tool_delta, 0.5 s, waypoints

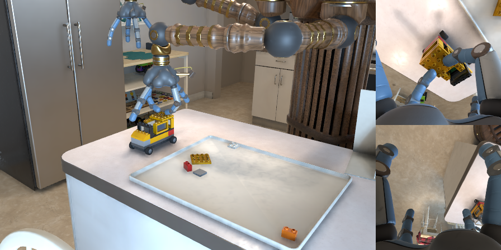R -256 207 1683, 0 100 0, 37 0 -93, 195, tips 0 -110 179, 109 0 179, 0 109 179, -109 0 179. L -92 408 1235, 0 100 0, 78 0 -62, 27, tips 0 26 163, 146 0 158, 0 -20 163, -145 0 158. Base. Camera 1439, 0 35 94, 100 -1 0

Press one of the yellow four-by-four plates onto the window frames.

R500499500500500500500r500500500 L500500514500500500489t500492500i500500500m500504499r500500500 B499500500
